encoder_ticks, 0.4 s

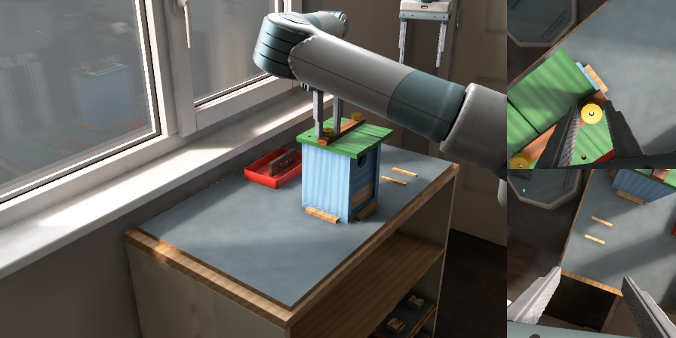R joints 139 66 -120 119 -66 95 132, 462 -388 363, 0 0 -100, 99 12 0, 90. L joints 108 13 -101 97 -73 81 45, 563 -26 264, 0 0 -100, 58 81 0, 38. Torso joints 699. Base. Camera -33 1121 816, 52 -72 -45, -82 -57 -4
3634,2794,681,3399,1294,3127,3550,90,3280,2190,899,3148,1218,2975,2565,38,699,0,0,2048

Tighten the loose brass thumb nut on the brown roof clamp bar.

3634,2795,681,3399,1294,3127,3550,90,3336,2175,822,3147,1272,2909,3260,38,699,0,0,2048
